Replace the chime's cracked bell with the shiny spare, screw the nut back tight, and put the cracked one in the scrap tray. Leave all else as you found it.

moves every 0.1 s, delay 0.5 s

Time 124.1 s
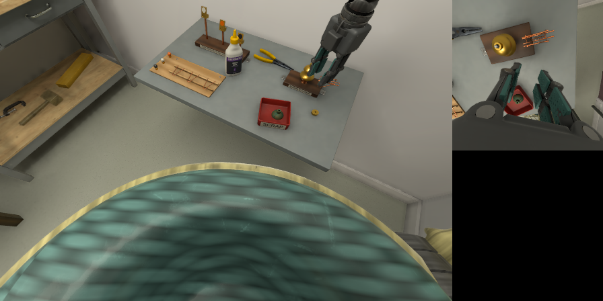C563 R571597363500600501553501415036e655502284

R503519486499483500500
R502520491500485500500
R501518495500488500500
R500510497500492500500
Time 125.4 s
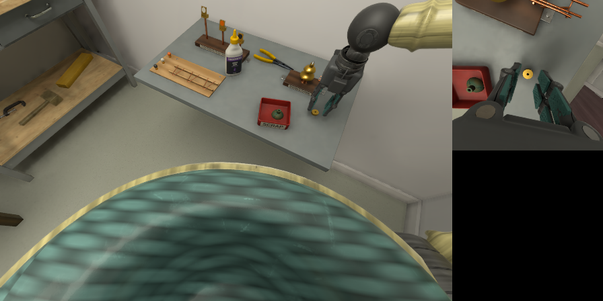C563 R575614348500600500591500458036e665515279

R500503500e500501501
Re500500500
hold
hold
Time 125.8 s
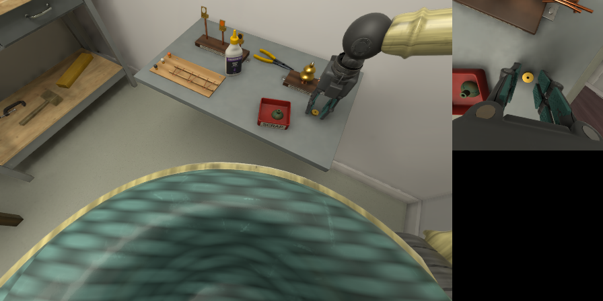C563 R574619348500600500591500458036e665517282

R499500500500500500470
hold
hold
hold
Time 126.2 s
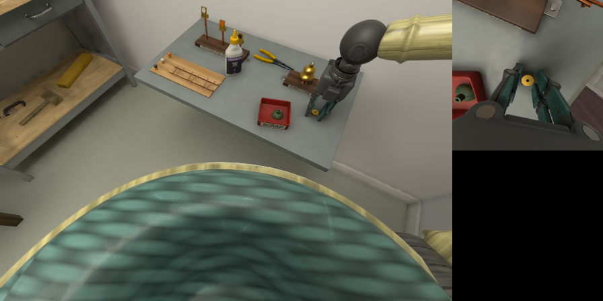C563 R574622348500600500591500458029e665518283

hold
hold
R500488500500496500500
R500477502500492500500
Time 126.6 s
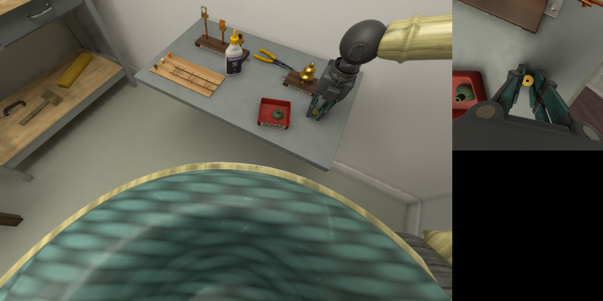C563 R574622348499600500591500458018e664518283

R498471512500487500500e497493498
R497470524500484499500e493492507
R497472529500483499500
R497473528500482500500
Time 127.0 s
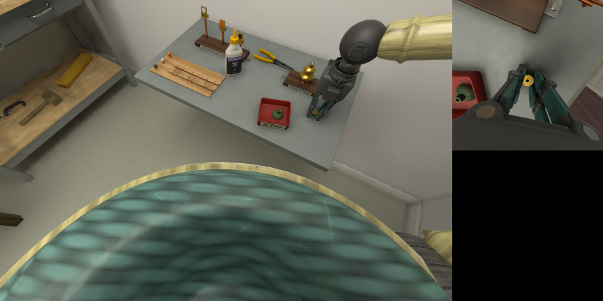C563 R574622348499600500591500458018e664518283

R497474528501482500500
R497476530501482500500
R497478531500483500500
R497479531500483500500e489498517
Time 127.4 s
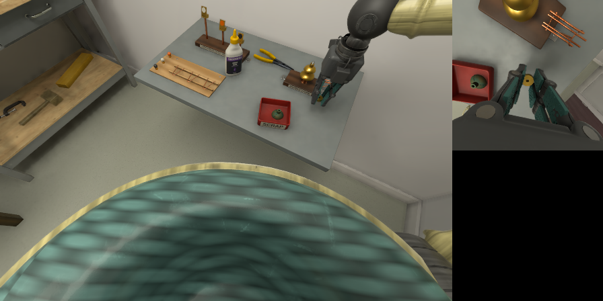C563 R574609355500600500597500478018e663515282

R497483532501483500500
R497489531501484500500
R497500522500487500500
R498510511500491500500
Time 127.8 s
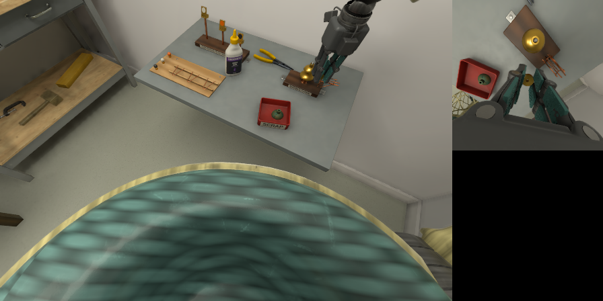C563 R572598368500600500600500505018e658511287

R500509504501496500500
hold
hold
hold
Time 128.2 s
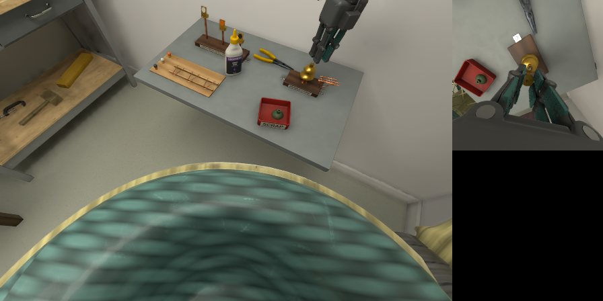C563 R571592381500600500596500529018e653510295

R500501500
hold
hold
hold
